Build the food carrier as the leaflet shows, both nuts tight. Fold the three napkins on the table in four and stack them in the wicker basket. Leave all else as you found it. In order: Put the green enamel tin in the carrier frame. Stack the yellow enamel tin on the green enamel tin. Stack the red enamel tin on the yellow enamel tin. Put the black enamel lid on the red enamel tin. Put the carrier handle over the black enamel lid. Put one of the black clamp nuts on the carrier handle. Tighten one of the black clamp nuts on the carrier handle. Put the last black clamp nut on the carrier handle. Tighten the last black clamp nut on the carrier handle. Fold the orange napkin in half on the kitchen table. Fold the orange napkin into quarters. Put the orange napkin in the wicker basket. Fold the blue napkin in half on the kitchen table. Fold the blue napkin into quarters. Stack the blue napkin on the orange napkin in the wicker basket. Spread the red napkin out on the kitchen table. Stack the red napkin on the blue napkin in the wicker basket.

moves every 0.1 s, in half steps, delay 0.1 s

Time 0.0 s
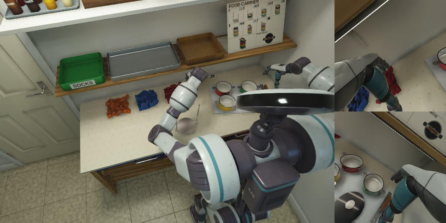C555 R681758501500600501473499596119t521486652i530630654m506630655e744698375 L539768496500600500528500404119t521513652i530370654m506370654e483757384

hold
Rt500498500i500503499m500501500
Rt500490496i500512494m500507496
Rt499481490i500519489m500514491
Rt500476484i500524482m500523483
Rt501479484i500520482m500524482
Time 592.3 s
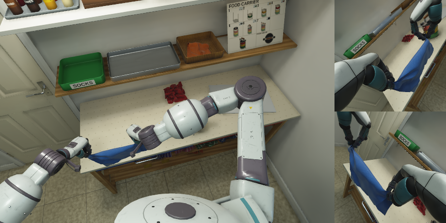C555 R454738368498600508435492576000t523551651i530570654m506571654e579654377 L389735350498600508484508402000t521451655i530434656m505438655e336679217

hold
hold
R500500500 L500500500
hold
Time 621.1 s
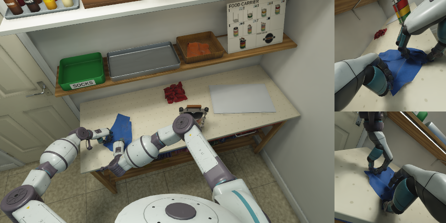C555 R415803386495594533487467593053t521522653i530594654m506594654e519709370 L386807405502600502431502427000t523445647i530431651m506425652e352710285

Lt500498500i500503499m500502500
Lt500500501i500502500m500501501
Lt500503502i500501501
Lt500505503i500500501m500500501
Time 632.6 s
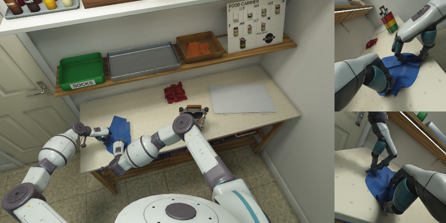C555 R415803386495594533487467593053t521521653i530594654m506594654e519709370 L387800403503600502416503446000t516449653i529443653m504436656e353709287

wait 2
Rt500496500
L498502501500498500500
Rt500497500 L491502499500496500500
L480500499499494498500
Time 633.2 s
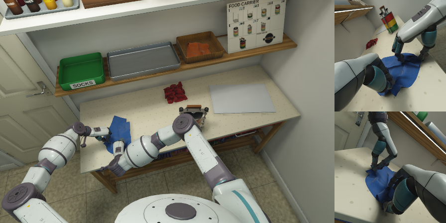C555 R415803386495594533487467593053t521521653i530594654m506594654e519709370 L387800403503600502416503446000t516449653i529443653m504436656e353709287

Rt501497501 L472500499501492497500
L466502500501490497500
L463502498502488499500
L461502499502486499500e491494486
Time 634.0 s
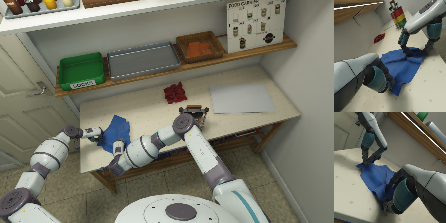C555 R415803385495594533487467593052t521522653i530594654m506594654e519709370 L374800403504600504425506434000t516449653i529443653m504436656e351708282

L462508501502488499500
L466510500502490499500
L472508499500492500500
L482506502500494500500
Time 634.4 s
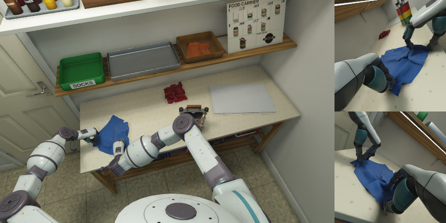C555 R415803385495594533487467593052t521522653i530594654m506594654e519709370 L367801403505600505430507429000t516449653i529443653m504436656e350710280

hold
hold
hold
hold
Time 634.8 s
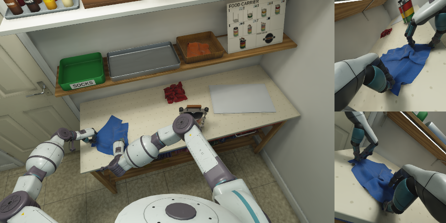C555 R415803385495594533487467593052t521522653i530594654m506594654e519709370 L364802403505600505433507426000t516449653i529443653m504436656e350710279

hold
L494502502500498500500
L491502503
L485502505500498500500
L482502509500498500500
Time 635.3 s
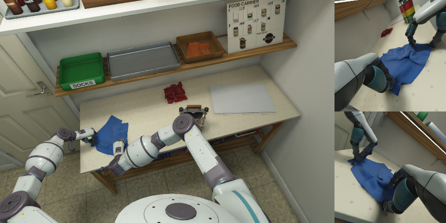C555 R415803385495594533487467593052t521522653i530594654m506594654e519709370 L363802403505600505433507426000t516449653i529443653m504436656e350710279

L480502509500496500500
L480502509
L483502506500498500500
L487502505500498500500e500494506
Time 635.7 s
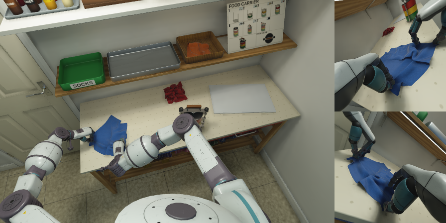C555 R415803385495594533487467593052t521522653i530594654m506594654e519709370 L359802404505600506435507424000t516449653i529443653m504436656e351711281

hold
Rt501496500 L497500503
hold
hold
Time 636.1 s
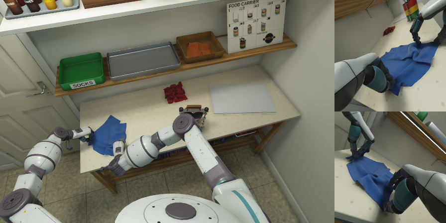C555 R415803385495594533487467593052t521522653i530594654m506594654e519709371 L357802405505600506436507424000t516449653i529443653m504436656e351710282

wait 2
R498508501491492499500 L504502499
R497508503482484496500 L508502497
R496508506479482495500e524480513 L508500497
R492508503477482495500e520480510 L509500495
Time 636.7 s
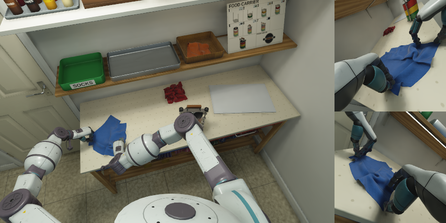C555 R414804386495596527482473595052t522523653i530594654m506594654e522708372 L358802405505600506436507424000t516449653i529443653m504436656e351710281

R494508502480482497500e520484510 L507502495
R494508502482484496500 L507502495
R496510501482490496500t499496500 L509502495
R497508503483494495500 L508500497
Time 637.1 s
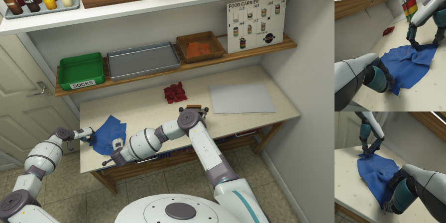C555 R413805386497599512469488594052t522522653i530594654m506594654e526704374 L360802404504600505436507424000t516449653i529443653m504436656e350710280

Rt499495501
R500504500496498499500 L502500499
hold
hold
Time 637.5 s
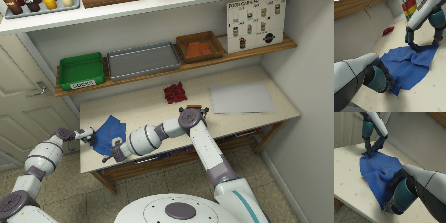C555 R413806386499600504466496594053t522521653i530594654m506594654e526704374 L361802404504600506436507424000t516449653i529443653m504436656e350709280

hold
Rt499500500i500499500m500498500 L500502500
R500504500t500504499i500498500m500499500
R501504502t501513498i500493499m500496499
R501504504503502501500t502522496i499487498m500494499
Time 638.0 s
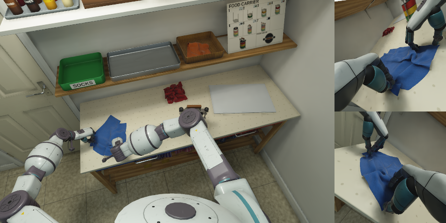C555 R413806386499600503466497594052t521521653i530594654m506593654e527704374 L361802403505600506436507424000t516449653i529443653m504436656e350709280

Rt502526494i499485497m500492498
R499502503t501521495i500486497m500491498
R497500503502500499500t500511498m500492499
R499500503t500503500i500496500
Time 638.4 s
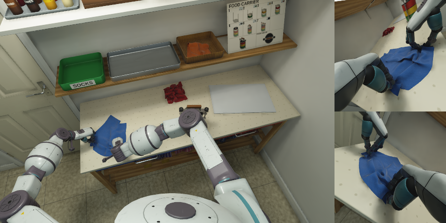C555 R412806387498600504467495594011t523549648i530576651m506584652e527704374 L361802404505600506436507424000t516449653i529443653m504436656e350709280

Rt500498502m500497501
R501502502503500501500t499496502i500501502m500498501
R499502503t499494503
Rt499494503i500502502
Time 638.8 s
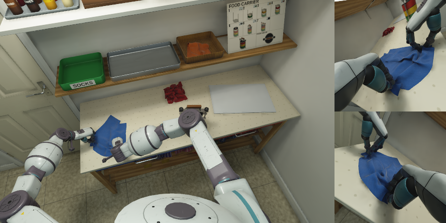C555 R412806387498600506466494594010t523548650i530575652m506579653e526705374 L361802404505600506436507424000t516449653i529443653m504436656e350709280

Rt499495502m500499501
Rt499495502
R500502500
Rm500499500
Rt500496501
Ri500501500
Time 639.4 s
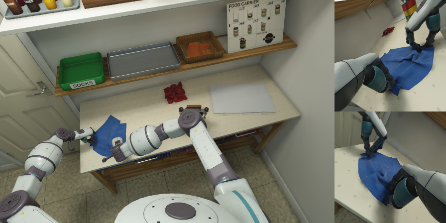C555 R412806387498600506467494594014t522544652i529576654m506578654e526705374 L361802403505600506436507424000t516449653i529443653m504436656e350709280

R500504500497500499500t500495501m500501500
R501504502495500498500
R499504503t499494502i500502501
Rt499494502
Rt499493502
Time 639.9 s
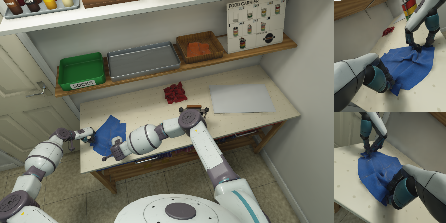C555 R412806388499600504467496594015t522543652i529577654m506578654e526704374 L361802403505600506436507424000t516449653i529443653m504436656e350709280

Rt499497501i500499500m500499500
Rt499502501i500495500m500496501
hold
Rt500503500i500495500m500495500
Rt500504500i500494500m500494500
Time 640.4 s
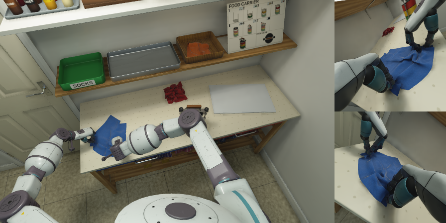C555 R412806388499600503467496594012t521543653i529575655m506576655e526704374 L361802403505600506436507424000t516449653i529443653m504436656e350709280

Rt500504500m500494500
Rt500504500i500494500m500495500
Rt500506500i500494500m500494500
Rt500507500i500494500m500494500
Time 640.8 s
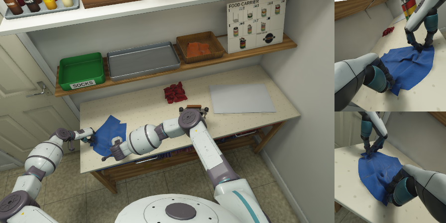C555 R412806387499600503466497594004t521545654i529569655m506569655e526704374 L361802403505600506436507424000t516449653i529443653m504436656e350709280

Rt500507499i500493499m500494499
Rt500510499i500494499m500494499
Rt501515495i500492497m500496498
Rt502525491i499485494m500495497
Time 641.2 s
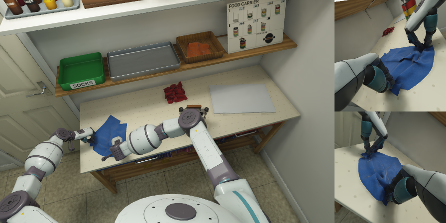C555 R412806387499600503466497594000t521546655i530565655m506563654e526704374 L361802403505600506436507424000t516449653i529443653m504436656e350709280

Rt503534486i499480491m501491495
Rm501492496
Rt504533487
hold
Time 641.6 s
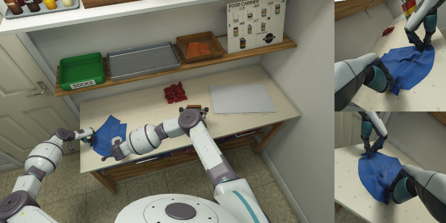C555 R412806387499600503466497594000t520548655i527561654m506560653e526704374 L361802403505600506436507424000t516449653i529443653m504436656e350709280

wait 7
R503498501e499490503 L500496500
R503488501e501484504 L500492500
R503478501e506482504 L500490500
R504476501e508484505 L503490497
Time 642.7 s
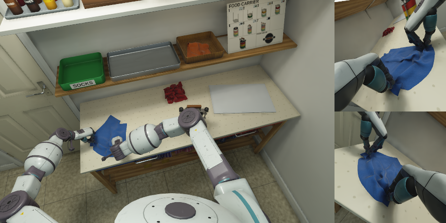C555 R412805388499600503466496594000t519547655i527560654m506560653e526703374 L361801403504600506436507424000t516449653i529443653m504436656e349709279

R507474502e508482505 L504490492
R506476500 L502490493
R504482501 L499492496
hold
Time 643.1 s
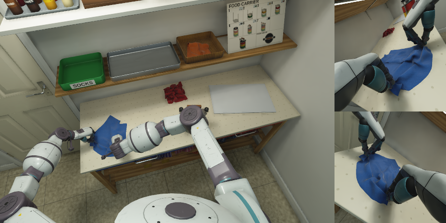C555 R413800388499600504466496594000t519547655i527560654m506560653e528699376 L361799403504600506435507424000t516449653i529443653m504436656e349707278

hold
hold
hold
hold
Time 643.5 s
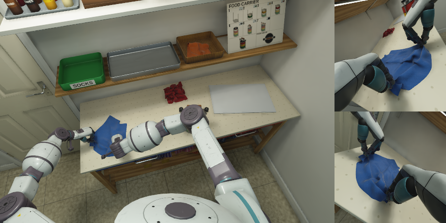C555 R413798388499600504466496594000t519547655i527560654m506560653e528699376 L361798402505600506436507424000t516449653i529443653m504436656e348707278

hold
L502500499
hold
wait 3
R502488499502500499500 L501486496500498500500
